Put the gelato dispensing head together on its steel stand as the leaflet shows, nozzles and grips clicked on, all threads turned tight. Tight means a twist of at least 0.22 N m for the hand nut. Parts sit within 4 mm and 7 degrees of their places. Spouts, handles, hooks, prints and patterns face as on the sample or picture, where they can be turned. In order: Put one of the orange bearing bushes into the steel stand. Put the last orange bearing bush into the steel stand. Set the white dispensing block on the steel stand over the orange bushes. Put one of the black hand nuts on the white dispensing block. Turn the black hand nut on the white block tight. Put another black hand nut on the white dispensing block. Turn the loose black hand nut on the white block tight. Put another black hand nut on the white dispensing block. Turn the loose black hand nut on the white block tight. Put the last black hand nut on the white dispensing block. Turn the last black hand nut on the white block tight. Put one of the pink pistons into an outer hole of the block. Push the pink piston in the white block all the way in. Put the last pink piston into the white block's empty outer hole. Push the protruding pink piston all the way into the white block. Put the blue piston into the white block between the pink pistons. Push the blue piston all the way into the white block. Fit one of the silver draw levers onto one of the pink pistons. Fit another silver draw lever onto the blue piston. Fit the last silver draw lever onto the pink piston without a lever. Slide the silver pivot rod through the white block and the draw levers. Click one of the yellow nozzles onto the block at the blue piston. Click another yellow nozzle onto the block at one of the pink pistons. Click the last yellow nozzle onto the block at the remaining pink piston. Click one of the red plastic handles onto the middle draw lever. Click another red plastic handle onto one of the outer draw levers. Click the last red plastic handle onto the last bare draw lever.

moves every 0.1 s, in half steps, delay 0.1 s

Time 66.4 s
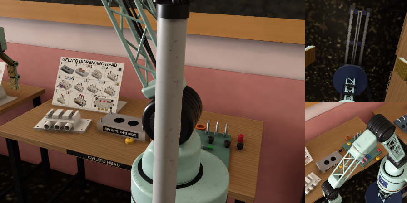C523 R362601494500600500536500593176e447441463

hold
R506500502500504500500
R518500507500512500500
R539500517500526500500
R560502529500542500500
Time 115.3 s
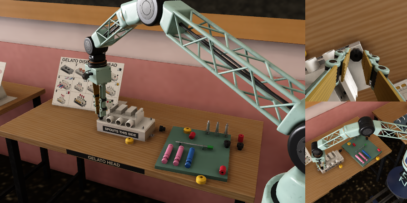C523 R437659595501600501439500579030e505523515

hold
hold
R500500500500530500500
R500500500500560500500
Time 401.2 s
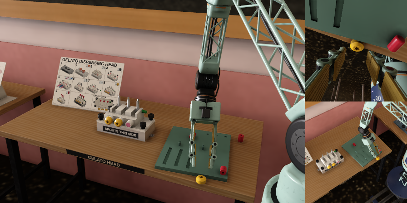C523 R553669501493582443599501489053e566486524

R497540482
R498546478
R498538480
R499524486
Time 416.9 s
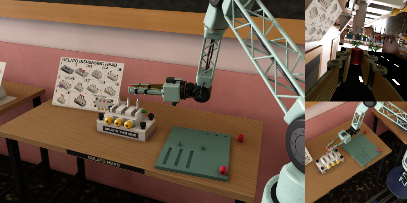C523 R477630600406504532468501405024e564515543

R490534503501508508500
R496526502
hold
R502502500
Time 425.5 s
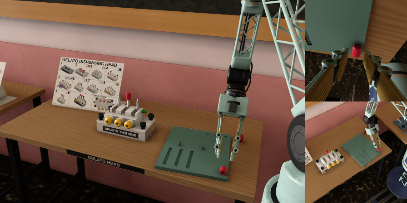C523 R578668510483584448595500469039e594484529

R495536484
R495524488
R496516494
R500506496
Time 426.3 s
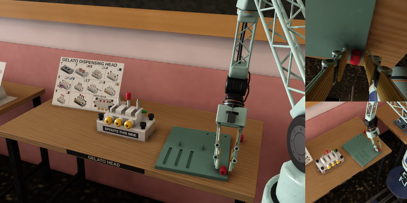C523 R577676507483584448595500469039e593489532

hold
hold
hold
hold
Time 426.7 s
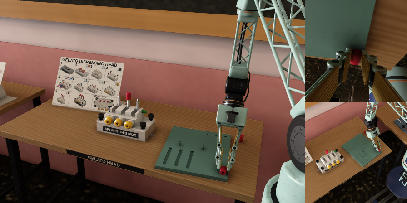C523 R577676507483584448595500469024e593489532

hold
R500500500500500500490
hold
hold
hold
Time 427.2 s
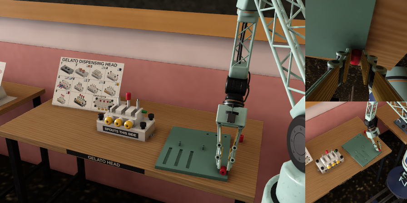C523 R577676507483584448595500469023e593489532

hold
R500488500
R498472502502498502500
R491460509504494504500
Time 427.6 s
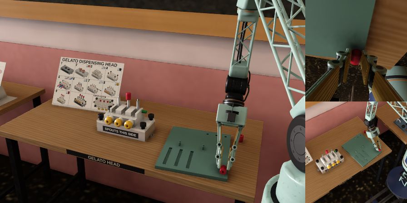C523 R577673507483584448595501470023e593486530

R480456521507490509500
R459460543517480517500
R439464564526468528500
R426464577532462532500
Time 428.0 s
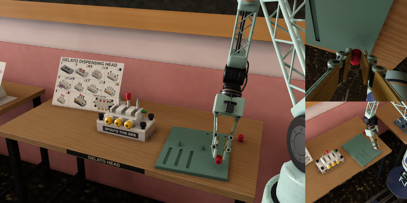C523 R569664516480588456598515486023e589477522

R422462582533460537500
R419460586535460539500
R419462586537460541500
R417462586537460541500
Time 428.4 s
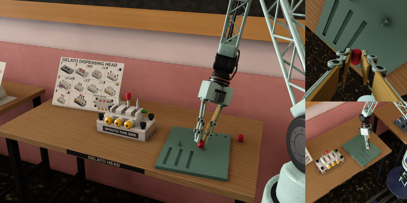C523 R551656534470590470590538524023e584471515

R419460586537460541500
R419460586537460543500
R419460586537462543500
R419462586537462543500
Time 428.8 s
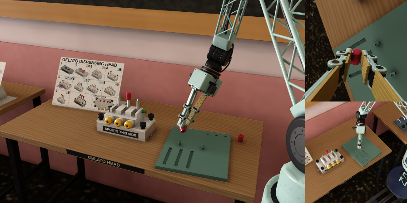C523 R534647552453586480564548560023e583470514

R419462586537460541500
R419462586537460541500
R417460586537460543500
R417460586537460543500
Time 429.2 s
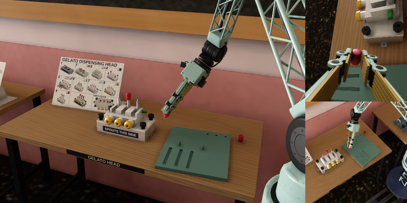C523 R516639570437576483527542587023e581476520

R419460586537462543500
R419460584537462543500
R419462584535462543500
R426466579533466541500
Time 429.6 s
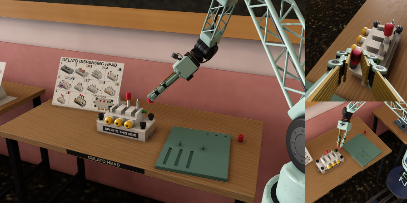C523 R499630588425562478488520597023e578489530

R437474567529470536500
R456496547522480528500
R474518530513490519500
R487530513
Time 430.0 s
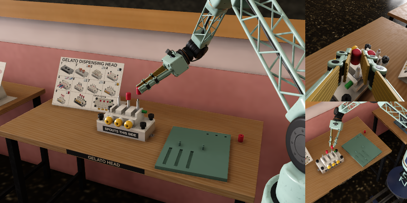C523 R489628599419552472468501595023e575503539

R498532506
R502520500
R502508500
hold
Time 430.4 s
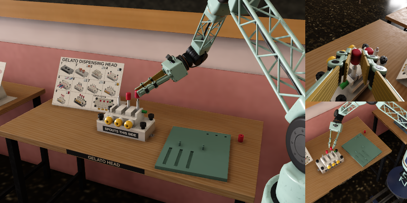C523 R488632599418550473469500595023e575506541

hold
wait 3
R502500500
hold
hold
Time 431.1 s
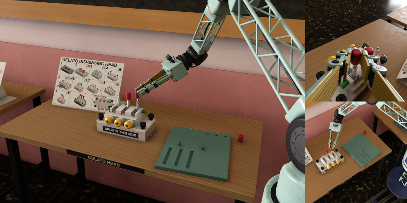C523 R488633599418551473469500595023e575506541

hold
R500502500
R502506502
R502510504500500502500
R502512504
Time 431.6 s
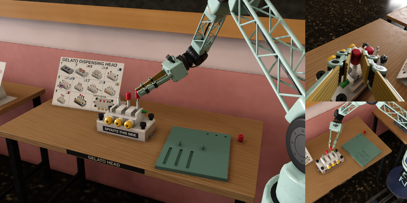C523 R489633600418551473469500595023e575507541

R500512504
R500510502
R500510500
R500510500
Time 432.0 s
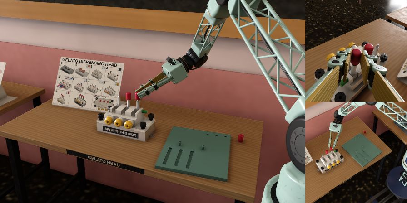C523 R489636600418550473469500595023e575509543

R500510500
R500510500
R500512500
R500512500
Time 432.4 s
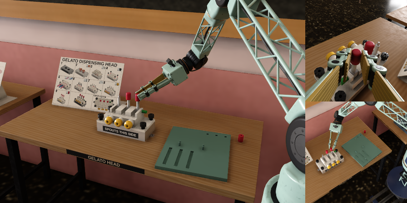C523 R489638600417550473469500595023e575510543

R500516500
R500520500
R498524500
hold
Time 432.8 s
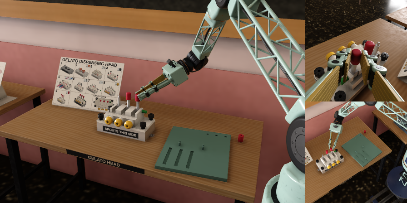C523 R489638600417548473469499595023e575512544

hold
R498528498
R498530498
hold
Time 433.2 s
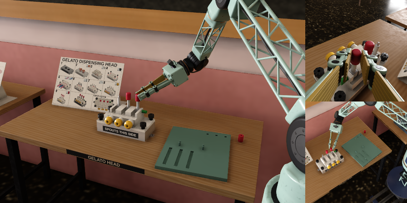C523 R489638600416547473469499595023e576512544

hold
R498534498
R498540498
hold
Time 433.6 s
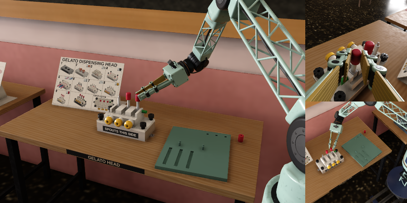C523 R489638600416547473469499595023e576513545

hold
R496532498
R496526498
R496518498
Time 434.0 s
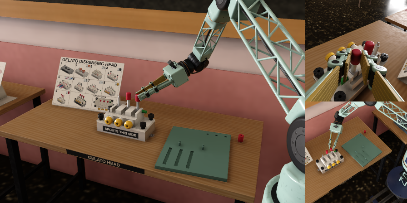C523 R489638600416547473469499595023e576513544

R498512498
R498504498
R500500500
hold
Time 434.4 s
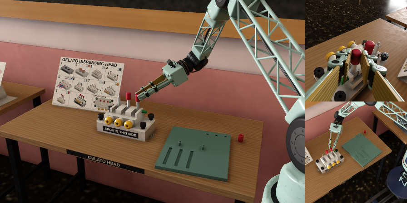C523 R489638600417549473469499595023e575511543

R500500500
hold
hold
R500506500
R500510500
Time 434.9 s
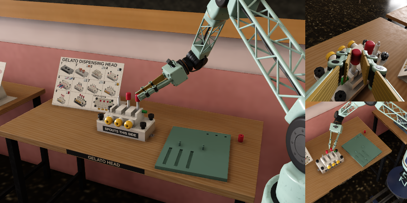C523 R489638600417550473469500595023e575510543

hold
R500510500
hold
hold
R500500500500500500500
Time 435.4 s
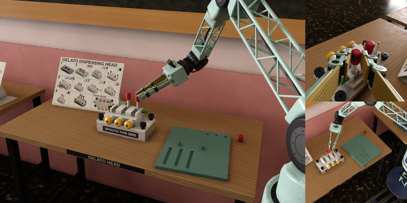C523 R489638600417549473469499595023e575511544

hold
hold
hold
R500500500500500500510
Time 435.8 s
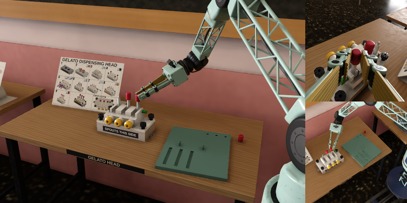C523 R489638600417549473469499595023e575511543

hold
hold
R500502502
hold
